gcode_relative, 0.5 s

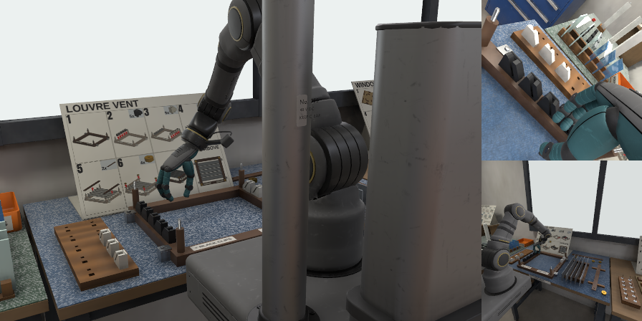R 463 77 80, 0 -1 -100, 0 100 -1, 27, tips 13 20 104, 18 59 105, 3 59 105. Base. Camera -446 440 421, 83 -49 -26, -51 -86 -1

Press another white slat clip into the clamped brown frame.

G91 G1 X-16.1 Y110.4 Z-1.6
